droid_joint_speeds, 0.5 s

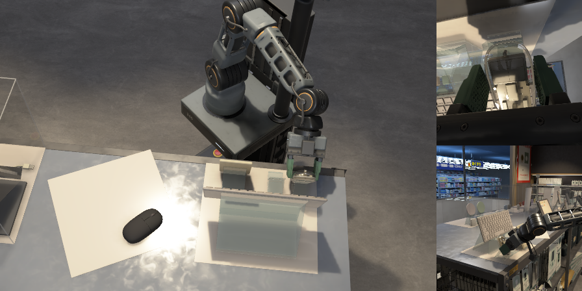R joints -80 6 95 -37 44 54, 228 495 57, 52 52 -68, -71 71 0, 57. Torso joints 529. Camera 886 878 1251, -38 -41 -83, -77 64 3

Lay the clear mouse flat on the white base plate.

[-0.03, -0.06, -0.24, 0.14, 0.26, -0.20, 0.46, 0.000]
